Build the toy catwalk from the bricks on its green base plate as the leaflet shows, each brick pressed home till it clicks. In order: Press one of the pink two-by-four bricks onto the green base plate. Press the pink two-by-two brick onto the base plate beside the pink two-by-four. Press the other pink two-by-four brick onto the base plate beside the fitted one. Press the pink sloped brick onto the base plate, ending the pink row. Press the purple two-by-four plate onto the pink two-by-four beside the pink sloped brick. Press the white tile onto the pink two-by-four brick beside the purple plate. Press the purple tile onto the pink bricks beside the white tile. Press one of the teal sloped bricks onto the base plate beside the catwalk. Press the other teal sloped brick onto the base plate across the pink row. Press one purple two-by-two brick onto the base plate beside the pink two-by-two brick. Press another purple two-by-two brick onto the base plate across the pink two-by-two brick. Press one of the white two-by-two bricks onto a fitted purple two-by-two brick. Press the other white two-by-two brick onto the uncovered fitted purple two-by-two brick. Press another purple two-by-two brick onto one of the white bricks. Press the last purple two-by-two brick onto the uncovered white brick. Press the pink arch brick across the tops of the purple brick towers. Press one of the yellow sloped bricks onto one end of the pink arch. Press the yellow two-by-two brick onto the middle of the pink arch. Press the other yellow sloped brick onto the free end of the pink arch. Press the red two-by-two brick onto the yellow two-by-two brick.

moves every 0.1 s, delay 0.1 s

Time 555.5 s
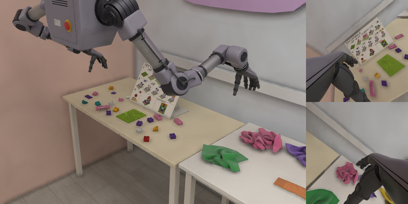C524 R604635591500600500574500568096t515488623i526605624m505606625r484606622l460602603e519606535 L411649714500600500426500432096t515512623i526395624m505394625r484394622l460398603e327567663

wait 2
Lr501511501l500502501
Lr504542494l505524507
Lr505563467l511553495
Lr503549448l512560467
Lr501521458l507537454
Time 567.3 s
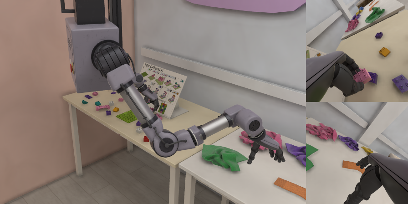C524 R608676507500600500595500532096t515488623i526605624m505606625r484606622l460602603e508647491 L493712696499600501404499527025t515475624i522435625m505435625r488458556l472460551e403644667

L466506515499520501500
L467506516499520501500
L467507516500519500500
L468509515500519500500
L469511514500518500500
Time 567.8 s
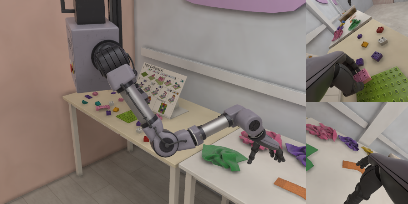C524 R608676508500600500595500532096t515488623i526605624m505606625r484606622l460602603e508647491 L476715704499600502419498558025t515475624i522435625m505435625r488458556l472460551e399633677

L475512511500513500500
L480513509500509501500
L490509504
hold
L500500500
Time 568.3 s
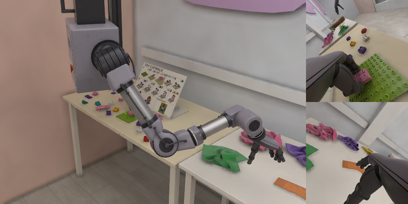C524 R608676507500600500595500532096t515488623i526605624m505606625r484606622l460602603e508647491 L466721709499600502430498572025t515475624i522435625m505435625r488458556l472460551e402633679

hold
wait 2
L498502501499500500500
L496504502498500500500
L498504502
L500503501
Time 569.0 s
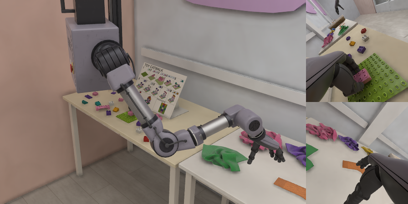C524 R608676507500600500595500532096t515488623i526605624m505606625r484606622l460602603e508647491 L465722709499600500430499572025t515475624i522435625m505435625r488458556l472460551e402633679

L501502501
L501501501
L499501501
L498501500
L499501499
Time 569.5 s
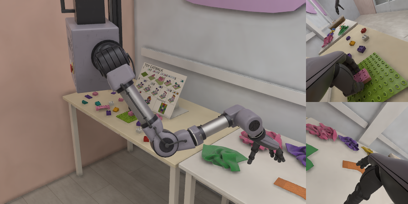C524 R608676507500600500595500532096t515488623i526605624m505606625r484606622l460602603e508647491 L465722709499600500430499572025t515475624i522435625m505435625r488458556l472460551e404634678

L500501498
L500502498
L500503499
L499504499
L498506498
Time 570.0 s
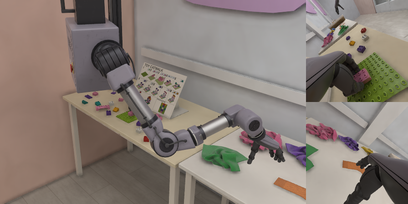C524 R608676508500600500595500532096t515488623i526605624m505606625r484606622l460602603e508647491 L465722709499600500430499572025t515475624i522435625m505435625r488458556l472460551e403634678

L498508498
L497510497
L497512496
L496513495
hold
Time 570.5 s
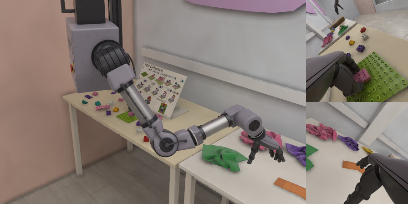C524 R608676508500600500595500532096t515488623i526605624m505606625r484606622l460602603e508647491 L465723709499600500430499572025t515475624i522435625m505435624r488458556l472460551e404634678

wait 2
L497508497t502481495i499509497m500508497
L498505498t500499500i500501500m500501500
L499503499t500501500i500499500m500499500
L500502500
L500500501t500500499i500499500m500499500
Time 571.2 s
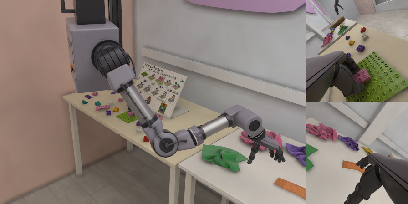C524 R608676508500600500595500532096t515488623i526605624m505606625r484606622l460602603e508648491 L465724709499600500430499572029t515477624i522434625m505434625r488458556l472460551e404635678

L501497500i500499500
L503485499t500504500i500495500m500496500
L508474497t501507500i501491500m500491500r500501505l500501504
L525475492t501508501i501490500m500489501
L543485485t500505501m500493501r500501505l500501505
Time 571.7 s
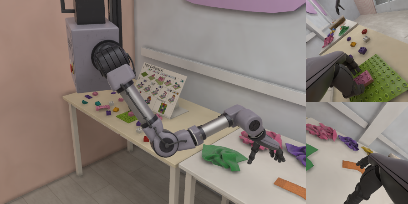C524 R608676507500600500595500532096t515488623i526605624m505606625r484606622l460602603e508647491 L467718709499600500430499572038t515481624i523428625m505429625r488459557l472461552e401631680

L552495481t500501500r500501505l500501504
L548499483r500501504l500501504
L535501488t500499500r500500503
L526501492
L516501495r500500501
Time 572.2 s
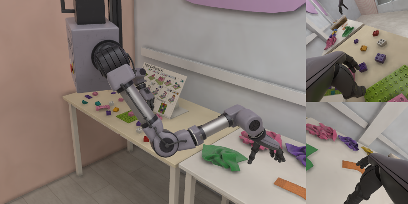C524 R608676507500600500595500532096t515488623i526605624m505606625r484606622l460602603e508647491 L488714701499600500430499572048t515485624i523421625m505422626r489460565l473462559e414641674

hold
hold
hold
hold
hold
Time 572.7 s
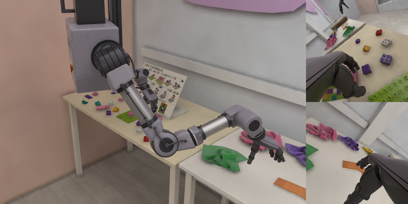C524 R608676508500600500595500532096t515488623i526605624m505606625r484606622l460602603e508647491 L492715700499600500430499572048t515485624i523421625m505422626r489460566l473462560e417643672

B500503501
B500510503
B499520507
B498531511
B498541514
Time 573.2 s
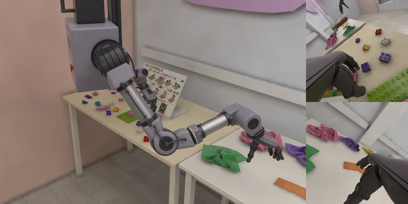C524 R608676512500600500594500533096t515488623i526605624m505606625r484606622l460602603e507647495 L490715703499600500430499571048t515485624i523421625m505422626r489460566l473462560e415643676

B498551516
B497558518
B496564521
L498500501 B496567522
B496570523
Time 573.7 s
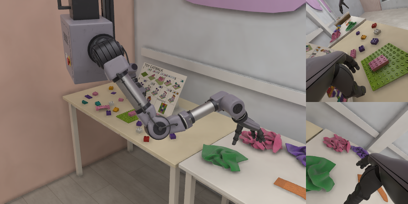C524 R600676548500600500592500539096t515488623i526605624m505606625r484606622l460602603e500647524 L471714732499600500425499566048t515485624i523421625m505422626r489460566l473462560e398643699

B496570523
B496567523
B497565522
B497560520
B497554517
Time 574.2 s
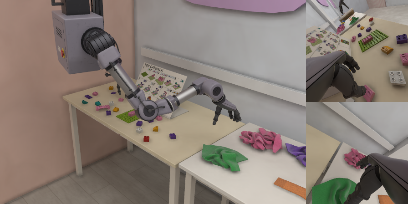C524 R586676595500600500589500546096t515488623i526605624m505606625r484606622l460602603e489647563 L442715767499600500420499560048t515485624i523421625m505422626r489460566l473462560e372643729

B498546515
B498537512
B499527509
B499516506
hold
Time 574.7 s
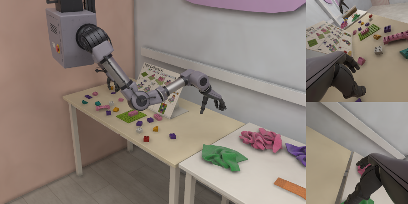C524 R575676624500600500586500551096t515488623i526605624m505606625r484606622l460602603e480647587 L422714789499600500417499556048t515485624i523421625m505422626r489460566l473462560e355643746

hold
hold
hold
hold
hold
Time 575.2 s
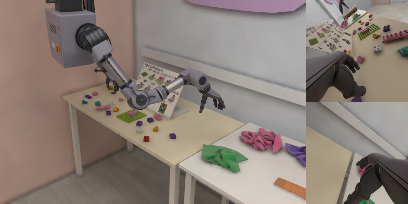C524 R575676625500600500586500551096t515488623i526605624m505606625r484606622l460602603e480647588 L421715789499600500417499556048t515485624i523421625m505422626r489460566l473462560e354643747

hold
L485499503500503500500
L469499507500506500500
L454500510500508500500
L447502510500509499500
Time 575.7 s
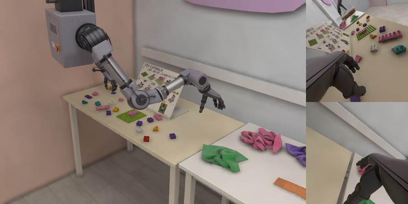C524 R575676625500600500586500551096t515488623i526605624m505606625r484606622l460602603e480647588 L415714791499600500419499559048t515485624i523421625m505422626r489460566l473462560e350640749

L448504509500510499500
L453505508500509500500
L465508506500507500500
L475510504500505500500
L487507502
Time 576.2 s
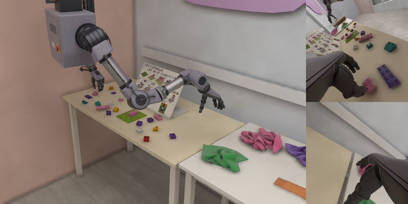C524 R574676626500600500586500551096t515488623i526605624m505606625r484606622l460602603e480647588 L391717795500600500429500571048t515485624i523421625m505422626r489460566l473462560e340632753

hold
hold
hold
L500500501500494500500
L500500502500488500500
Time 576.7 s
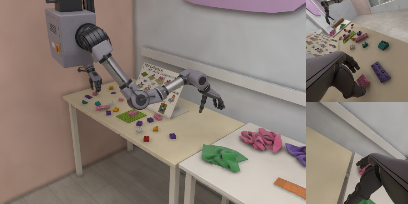C524 R574676626500600500586500551096t515488623i526605624m505606625r484606622l460602603e480647588 L388718796500600500430500572048t515485624i523421625m505422626r489460566l473462560e341632753

L500500502500485500500
L501500501500486500500
L501500501500491500500
hold
hold
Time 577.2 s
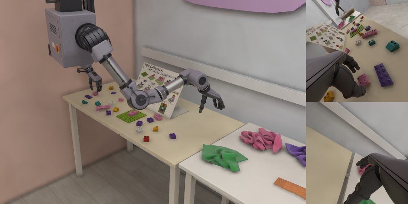C524 R574676626500600500586500551096t515488623i526605624m505606625r484606622l460602603e480647588 L388718797500600500417500556048t515485624i523421625m505422626r489460566l473462560e336629753

hold
L499507499t500498500i500502500m500502500
L499514499t500495500i500505500m500506500
L500516499
L501511500t500495500i500505500m500506500
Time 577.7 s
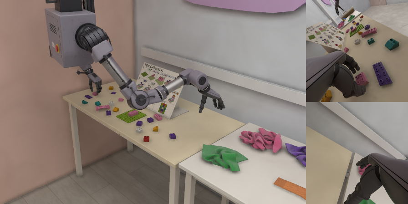C524 R574676626500600500586500551096t515488623i526605624m505606625r484606622l460602603e480647588 L387722797500600500417500556042t515482624i523425625m505426626r489460566l473462560e338631752

L500506500500500500500t500496500i500505500m500506500
Lt500496500i500505500m500506500
Lt500496500i500505500m500506500
Lt500496500i500505500m500506500
Lt499500500i500505500m500501499
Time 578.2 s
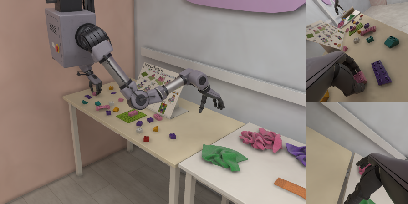C524 R574676626500600500586500551096t515488623i526605624m505606625r484606622l460602603e480647588 L387724796500600500417500556029t515477625i522432625m505433626r489460566l473462560e340634751

Lt500498500i500501500m500502499
Lt501484496i500506498m500508497r500500499l500500499
Lt503470490i499512496m500514494r500500497l500500497
L501498500t504462485i499517494m500518492
L504487498m500519492r500500497l500500497
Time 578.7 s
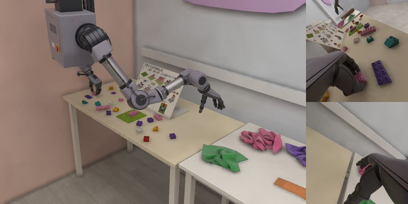C524 R574676626500600500586500551096t515488623i526605624m505606625r484606622l460602603e480647588 L387724796500600500417500556026t515475624i522434625m505435625r489460564l473462558e340634751

L509476496i499518494r500500497l500500498
L520473490l500500498
L529477485m500520491r500500497l500500498
L529485484
L523491487r500499497l500499498
